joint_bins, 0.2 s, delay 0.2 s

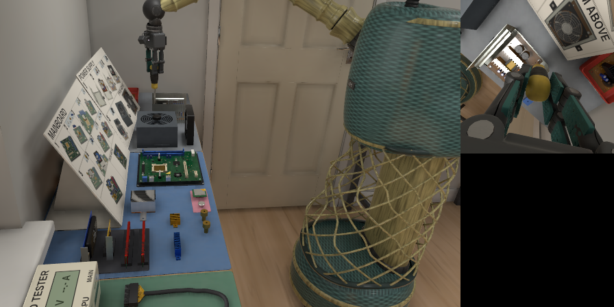R joints 122 22 30 68 -40 -66 -18, 933 -282 202, 0 0 -100, 59 -81 -1, 29. Torso joints 580. Base. Camera 807 1333 638, -12 -88 -45, -99 10 7

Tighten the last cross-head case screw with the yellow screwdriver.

132 120 112 128 147 135 205 3 128 128 128 128
